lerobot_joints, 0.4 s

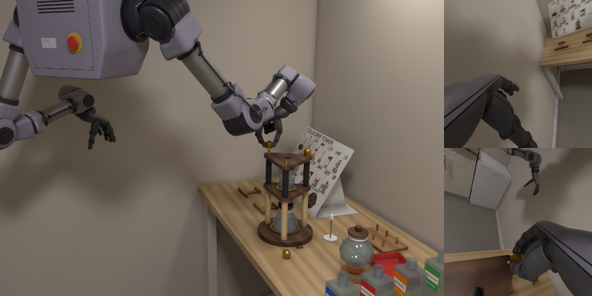R joints 27 22 83 61 -112 -85, 495 -322 322, 0 0 -100, -13 99 0, 17, tips 14 33 123, 22 63 124, 5 66 125, -12 43 55, -28 40 51. L joints -27 14 133 7 -68 10, 333 306 291, 0 -1 -100, -100 0 0, 96, tips 15 12 123, 26 -105 124, 5 -106 125, -16 -106 122, -40 -102 103. Torso joints 779. Base. Camera -827 -835 706, 85 45 -27, 47 -88 -1
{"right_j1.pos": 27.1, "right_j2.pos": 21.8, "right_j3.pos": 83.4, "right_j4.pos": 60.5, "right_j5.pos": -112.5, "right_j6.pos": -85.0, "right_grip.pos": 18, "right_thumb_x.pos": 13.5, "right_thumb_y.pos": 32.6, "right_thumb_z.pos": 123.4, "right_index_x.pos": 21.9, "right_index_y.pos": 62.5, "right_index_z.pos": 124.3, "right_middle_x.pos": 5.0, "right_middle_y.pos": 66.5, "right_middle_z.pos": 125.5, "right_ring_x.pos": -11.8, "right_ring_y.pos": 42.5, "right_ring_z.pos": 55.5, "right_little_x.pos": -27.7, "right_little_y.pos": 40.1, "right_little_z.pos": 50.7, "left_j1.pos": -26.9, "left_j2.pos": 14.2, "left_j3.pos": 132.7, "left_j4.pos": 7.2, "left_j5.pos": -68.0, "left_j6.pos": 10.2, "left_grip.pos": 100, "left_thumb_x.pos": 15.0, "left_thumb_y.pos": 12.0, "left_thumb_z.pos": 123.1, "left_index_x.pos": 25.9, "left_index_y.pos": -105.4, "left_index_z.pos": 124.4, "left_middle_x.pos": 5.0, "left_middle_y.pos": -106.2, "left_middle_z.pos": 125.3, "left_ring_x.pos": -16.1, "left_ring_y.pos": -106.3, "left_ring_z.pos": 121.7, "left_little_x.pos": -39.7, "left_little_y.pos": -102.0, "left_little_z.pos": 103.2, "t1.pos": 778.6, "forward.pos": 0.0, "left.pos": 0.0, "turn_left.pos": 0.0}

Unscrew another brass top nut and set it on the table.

{"right_j1.pos": 23.9, "right_j2.pos": 23.9, "right_j3.pos": 89.1, "right_j4.pos": 62.7, "right_j5.pos": -107.9, "right_j6.pos": -75.1, "right_grip.pos": 2, "right_thumb_x.pos": 15.5, "right_thumb_y.pos": 46.6, "right_thumb_z.pos": 119.4, "right_index_x.pos": 21.9, "right_index_y.pos": 58.3, "right_index_z.pos": 122.9, "right_middle_x.pos": 5.0, "right_middle_y.pos": 56.5, "right_middle_z.pos": 121.5, "right_ring_x.pos": -11.5, "right_ring_y.pos": 41.7, "right_ring_z.pos": 55.9, "right_little_x.pos": -27.3, "right_little_y.pos": 39.4, "right_little_z.pos": 51.2, "left_j1.pos": -26.9, "left_j2.pos": 14.2, "left_j3.pos": 132.7, "left_j4.pos": 7.2, "left_j5.pos": -68.0, "left_j6.pos": 10.2, "left_grip.pos": 100, "left_thumb_x.pos": 15.0, "left_thumb_y.pos": 11.9, "left_thumb_z.pos": 123.1, "left_index_x.pos": 25.9, "left_index_y.pos": -105.4, "left_index_z.pos": 124.4, "left_middle_x.pos": 5.0, "left_middle_y.pos": -106.2, "left_middle_z.pos": 125.3, "left_ring_x.pos": -16.1, "left_ring_y.pos": -106.3, "left_ring_z.pos": 121.7, "left_little_x.pos": -39.7, "left_little_y.pos": -102.0, "left_little_z.pos": 103.2, "t1.pos": 778.6, "forward.pos": 0.0, "left.pos": 0.0, "turn_left.pos": 0.0}
